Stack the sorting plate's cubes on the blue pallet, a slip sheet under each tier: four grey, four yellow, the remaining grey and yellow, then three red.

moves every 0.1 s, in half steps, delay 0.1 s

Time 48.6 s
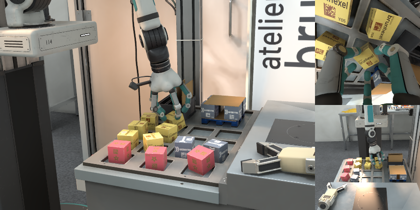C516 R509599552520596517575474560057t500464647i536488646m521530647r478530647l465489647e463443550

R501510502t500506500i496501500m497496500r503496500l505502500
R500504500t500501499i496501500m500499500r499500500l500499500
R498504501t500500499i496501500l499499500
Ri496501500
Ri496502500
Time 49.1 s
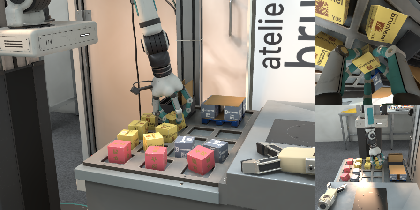C516 R510602552520596518575473560052t500467647i531490646m519528647r480528647l468490647e465445549

Rt500504499i498501499m498496499r503496499l504501499
Rt500507498i494502497m495492497r506492497l509503497
R497496499t500510496i489503495m492488495r509489495l514505495
R497484499t500510496
R500468500500498500500m495490495r505490496l512504495
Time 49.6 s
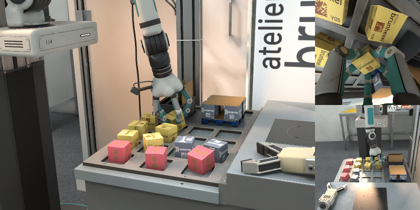C516 R510602552520596518575473560047t500468647i529491646m516526646r483527646l469490646e465446549

R511458503497494502500i489503495m497490496r501490497l512503495
R522456506495488503500m499490496
R530456508493484504500m499490497r500490497
R534458508493482504500
R553458509490478506500
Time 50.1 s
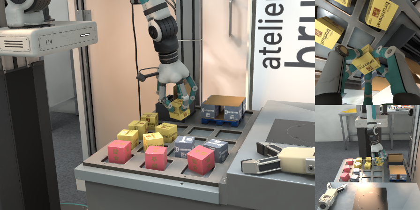C516 R515592554516598515570478568046t500468646i529491646m515526645r484526646l469490646e461440553

R573456511489474509500m500490497r500490497
R582454527485470511500
R578456548485466511500
R568468563484466509500m501490497r499489497
R559484568486470508500
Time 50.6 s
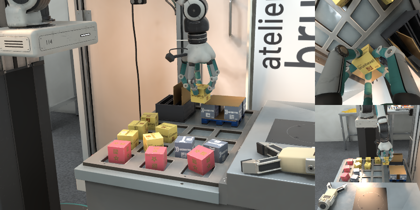C516 R534581561504600506550493586046t500468646i529491646m516525645r484526646l470490646e463441561

R537506548491480505500
R516522521497490502500
R501520502m502491498r498489497
hold
hold
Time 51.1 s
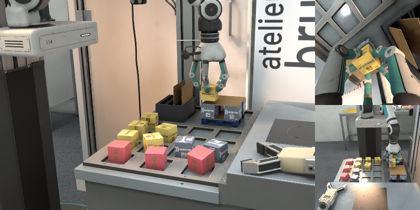C516 R541583569500600500539500592046t500467647i529490646m516525646r483526646l470490646e469448568

hold
R498506501499500498500t500509497i490504496m501492498r499492498l511503496
R501512502497500499500t500504498i496502498m501496499r499496499l505501498
R499512503497500499500t500499500i501500500m501500500r499500500l499500500
Rm501500500r499500500
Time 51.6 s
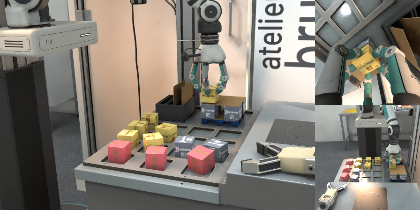C516 R542585570501600499539501592047t500467647i529490646m516526646r483526646l469490646e470449568

R497500499m501501500r499501500
R497496499t500499500i501500500l499500500
R497484499t500498500i502499500m502502500r498502500l498499500
R495468499t500494500i507498500m505505500r495505500l494498500
R476450495500496500500t500493499i508497500m507507500r493506500l493498499
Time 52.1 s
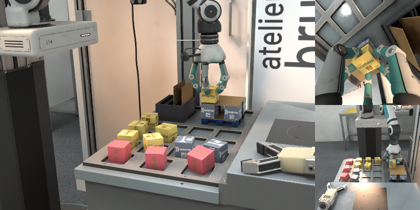C516 R541585570501600499539501592051t500464647i531490646m517527646r482528646l467489647e470448568

R453440490500494500500t500495500r495505501l494498500
R427454484500492500500t500498500i504499501r497503501l497499500
R409480481501492502500
R400500478501492502500r499500500
R398508478501490502500m501500501r499500500
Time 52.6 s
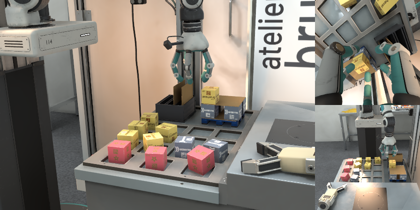C516 R525574566501600499534500594068t500458647i539487647m524534646r476534647l461487646e458436567

R398514478501490502500
R400520478500490500500
R406534480500492500500
R414550482501492502500
R429566485499492503500
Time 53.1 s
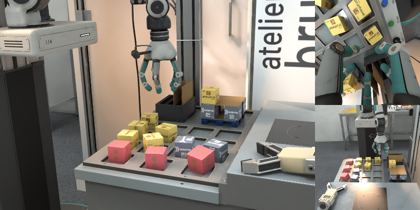C516 R499581561501600500525500597068t500458647i540487647m525534647r475534647l461487646e449429564

R447570488498492501500
R469558494500494500500
R487540498
R497518499
R497504499
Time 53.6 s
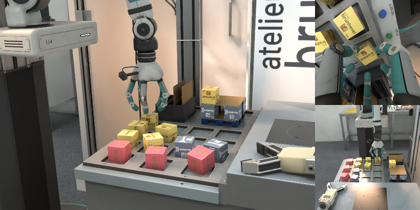C516 R490596559500600500520500598068t500458647i540487647m525534647r475534647l461487646e458436562

hold
hold
R499512498500498500500t500502500i498501500m499498500r501498500l501500500
R501524497t500505500i495502500m497495500r503496500l504501500
R501530497t500505500i495502500m497495500r503496500
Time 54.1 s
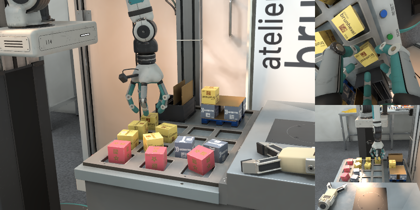C516 R490597559500600500520500598068t500458647i539487647m525534647r476534647l461487646e459437562

R499528498t500505500i494502500m496495500r503496500l504502500
R497520499t500505500i494502500m496495500r503496500l504502500
R498510501t500505500i494502500m496495500r503496500l504502500
R497504499t500505500i494502500m496495500r503496500l504501500
R497502499t500500499i499500500m500499500r500499500l504501501
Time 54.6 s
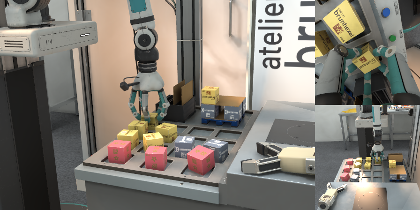C516 R490604559500600500520500598052t500466647i531490647m519527647r480528647l467490646e464442561

Rt500500499l504501500
Rl502500500
Rt500506499i492502497m496493497r504495498l504501498
Rt500509497i487504495m493489495r507491496l508502496
R497496499t500511497i485505494m491487494r508488495l512504495
R497482499
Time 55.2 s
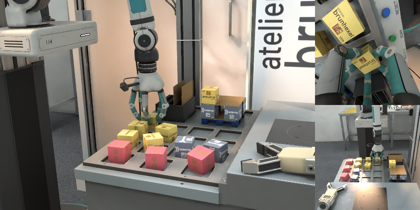C516 R490604559500600500520500598049t500467647i529491647m518526647r482527646l469490646e465443561

R500462500m494488495r505490496
R513434506500502500500
R528412512500504500500
R534400515500506500500
R538398518500508500500
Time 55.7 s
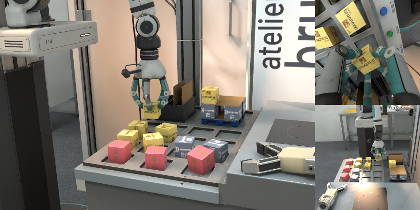C516 R493591561500600500521500598047t500467647i529491647m517525646r483525646l470490646e456434563

R548404523500508500500
R560416528500506500500
R575438535500506500500i487503495m496488496r504490496l512503495
R590460541503508501500
R596472544503508501500
